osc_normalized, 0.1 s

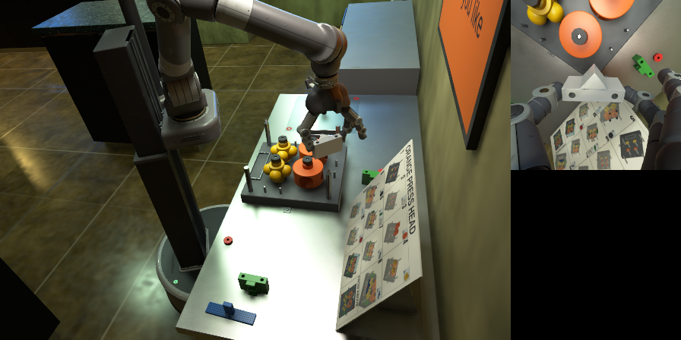R 478 -349 239, 1 2 -100, 97 23 2, 81, tips 0 -56 176, 30 94 176, 0 48 178, -30 94 176. Base. Camera 252 -1197 863, 1 78 -63, 98 -12 -14

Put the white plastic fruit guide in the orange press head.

[0.039, 0.074, -0.019, 0.009, 0.009, 0.215, 0.13, 0.000, 0.000, 0.000, 0.000, 0.000, 0.000, 0.000, 0.000, 0.000, 0.000, 0.000, 0.000, 0.000, 0.000, 0.000]
